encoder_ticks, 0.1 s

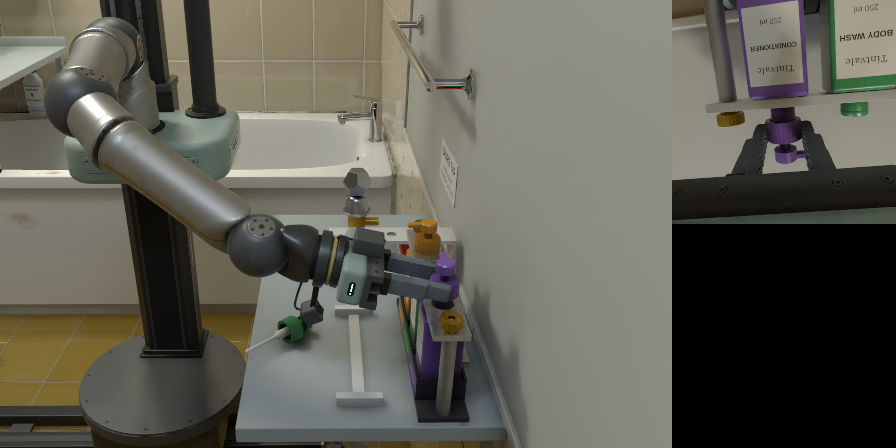R joints -5 88 63 56 32 29 -113, 646 553 163, 7 98 -19, -100 7 0, 35. Torso joints 521. Camera 1324 417 572, -90 1 -44, 1 100 0
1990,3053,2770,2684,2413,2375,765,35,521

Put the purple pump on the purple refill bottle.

1980,3050,2739,2677,2468,2387,729,29,517
